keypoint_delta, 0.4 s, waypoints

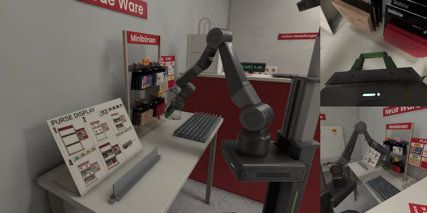R 49 408 1187, -63 77 -8, -13 0 99, 55. Base. Camera 524, 0 29 96, 100 -1 0

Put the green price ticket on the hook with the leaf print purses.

R450362411475498575530498551 B500500500
